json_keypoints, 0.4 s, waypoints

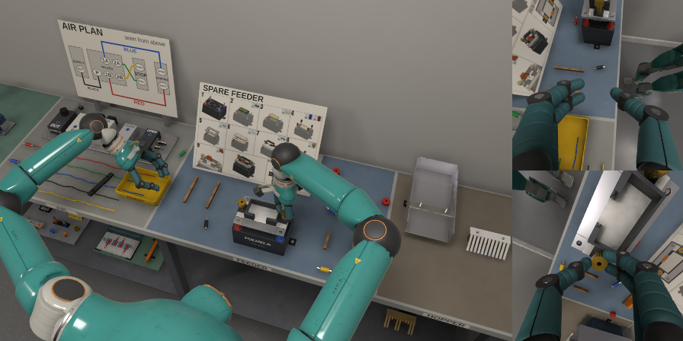R 506 -89 1011, 0 0 -100, 85 53 0, 16, tips 0 -17 145, 12 15 147, -12 17 147. L 482 286 1044, 5 -62 -78, -100 -9 1, 37, tips 0 27 145, 12 -27 147, -12 -26 147. Base. Camera -178 -278 2054, 59 23 -77, 33 -94 -3
{"right": {"points": [506.2, -88.2, 1131.1, 491.0, -98.4, 1011.1, 521.5, -79.1, 1011.0], "thumb": [0.0, -16.8, 145.5], "index": [11.5, 15.4, 146.6], "middle": [-11.5, 17.4, 146.7]}, "left": {"points": [475.8, 361.3, 1137.8, 453.6, 284.0, 1044.3, 509.9, 288.9, 1044.0], "thumb": [0.0, 27.1, 145.3], "index": [11.5, -26.7, 146.9], "middle": [-11.5, -26.3, 146.9]}, "base": [0.0, 0.0, 0.000]}

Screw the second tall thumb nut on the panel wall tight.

{"right": {"points": [506.6, -87.6, 1131.0, 496.9, -91.0, 1011.1, 516.1, -85.4, 1011.0], "thumb": [0.0, 4.1, 135.5], "index": [11.5, 0.5, 139.6], "middle": [-11.5, 0.6, 139.8]}, "left": {"points": [475.6, 361.4, 1138.1, 452.9, 284.0, 1044.7, 510.3, 289.0, 1044.4], "thumb": [0.0, 28.0, 145.1], "index": [11.5, -26.8, 146.9], "middle": [-11.5, -26.1, 146.9]}, "base": [0.0, -0.1, 0.000]}
